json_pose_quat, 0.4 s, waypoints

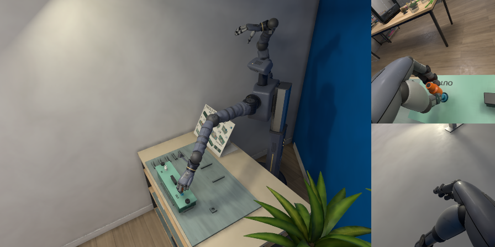R 222 9 825, 68 7 -73, 59 54 60, 96, tips 15 -12 123, 21 106 124, 4 106 125, -13 107 122, -28 104 102. L 230 943 139, 17 12 -98, 3 -99 -12, 12, tips 15 -33 124, 23 -59 125, 6 -60 125, -10 -42 56, -22 -42 51. Base. Camera -393 1673 1219, 50 -68 -53, -84 -54 -10
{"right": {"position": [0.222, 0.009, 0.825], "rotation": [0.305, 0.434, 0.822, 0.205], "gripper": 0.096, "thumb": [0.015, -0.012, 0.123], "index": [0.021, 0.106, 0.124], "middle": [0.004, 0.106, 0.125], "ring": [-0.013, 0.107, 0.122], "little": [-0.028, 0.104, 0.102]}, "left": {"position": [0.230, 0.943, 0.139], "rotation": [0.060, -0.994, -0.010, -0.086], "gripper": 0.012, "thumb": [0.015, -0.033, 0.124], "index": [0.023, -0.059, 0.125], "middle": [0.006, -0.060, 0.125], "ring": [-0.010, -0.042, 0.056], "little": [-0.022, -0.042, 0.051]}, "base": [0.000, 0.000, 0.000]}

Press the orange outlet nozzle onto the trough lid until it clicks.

{"left": {"position": [0.232, 0.942, 0.125], "rotation": [0.047, -0.996, -0.010, -0.074], "gripper": 0.001, "thumb": [0.018, -0.058, 0.114], "index": [0.021, -0.047, 0.120], "middle": [0.005, -0.049, 0.120], "little": [-0.021, -0.041, 0.052]}}
